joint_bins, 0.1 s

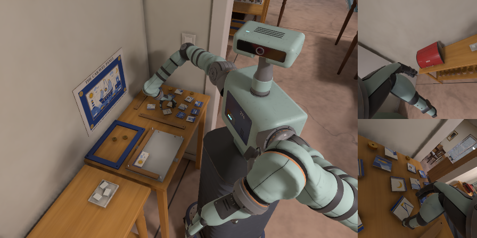R joints 16 85 -53 89 124 -105 -139, 207 -542 47, 0 0 -100, -100 4 0, 60, tips 13 3 104, 18 76 105, 4 76 105. L joints -19 114 61 95 140 -106 55, 378 414 575, 0 0 -100, -100 0 0, 81, tips 13 10 103, 18 -89 104, 3 -90 105. Torso joints 332. Base. Camera 511 601 1092, -23 -68 -70, -95 31 0

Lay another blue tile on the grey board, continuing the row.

128 126 128 126 127 128 127 190 128 128 128 128 128 128 128 128 128 128 128 128 128 128 128 128 255 128 128 128 128 128 128 128 128 128 128 128 128 128
